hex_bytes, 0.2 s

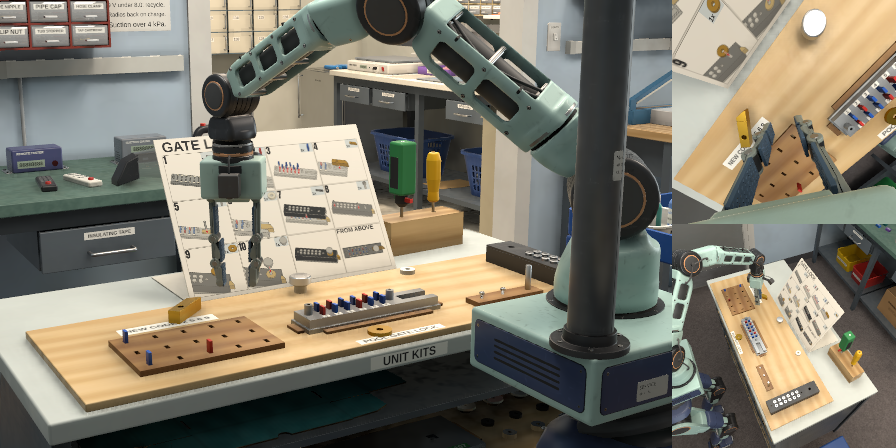R -158 428 1487, 1 100 -1, 100 -1 -7, 38. Base. Camera 1395, 0 23 97, 100 0 0

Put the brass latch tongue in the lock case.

7E05DF8097F87E7976B98800800800
